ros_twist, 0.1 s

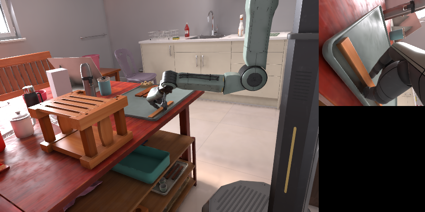R 523 101 24, 16 -56 -82, 98 21 5, 12, tips 17 33 149, 20 77 151, 8 52 89, -13 49 79. Base. Camera -258 901 469, 66 -66 -36, -73 -68 -9

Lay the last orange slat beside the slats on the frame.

twist: {linear: {x: 0.000, y: 0.000, z: 0.000}, angular: {x: 0.00, y: 0.00, z: 0.00}}
gripper: {position: 0.008}
thumb: {thumb_x: 0.000, thumb_y: 0.014, thumb_z: -0.005}
index: {index_x: 0.007, index_y: -0.035, index_z: -0.009}
middle: {middle_x: 0.000, middle_y: 0.000, middle_z: 0.000}
ring: {ring_x: 0.000, ring_y: 0.000, ring_z: 0.000}
cmd_vel: {linear: {x: 0.000, y: 0.000}, angular: {z: 0.00}}
